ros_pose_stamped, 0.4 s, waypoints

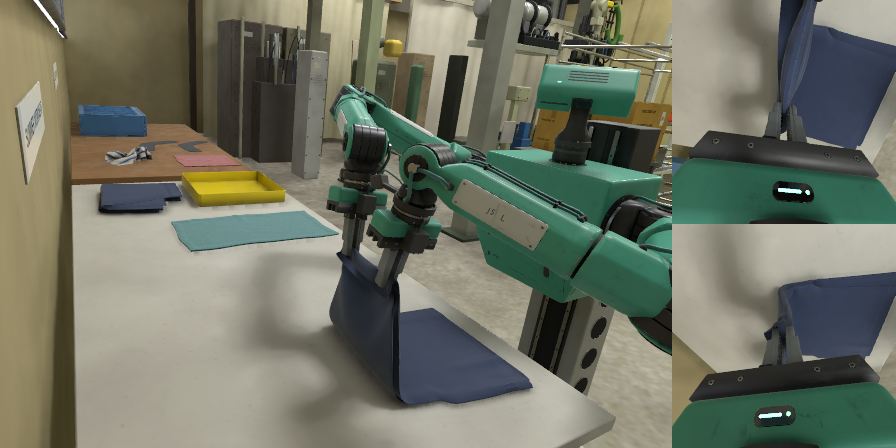R 595 -61 181, 14 16 -98, -99 4 -14, 7. L 607 79 183, 11 -17 -98, -99 5 -12, 9. Base. Camera 1048 638 513, -48 -81 -32, -87 48 9
right_pose: {position: {x: 0.5951, y: -0.0606, z: 0.1806}, orientation: {x: -0.692, y: 0.714, z: 0.007, w: 0.105}}
right_gripper: {position: 0.0074}
left_pose: {position: {x: 0.6067, y: 0.0792, z: 0.1827}, orientation: {x: 0.682, y: -0.725, z: 0.100, w: 0.015}}
left_gripper: {position: 0.0092}
base: {forward: 0.0000, left: 0.0000, turn_left: 0.000}

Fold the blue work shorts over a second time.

right_pose: {position: {x: 0.5883, y: -0.0624, z: 0.1857}, orientation: {x: -0.691, y: 0.714, z: 0.002, w: 0.108}}
right_gripper: {position: 0.0066}
left_pose: {position: {x: 0.6001, y: 0.0804, z: 0.1877}, orientation: {x: 0.683, y: -0.724, z: 0.101, w: 0.010}}
left_gripper: {position: 0.0048}
base: {forward: -0.0918, left: 0.0036, turn_left: -0.002}
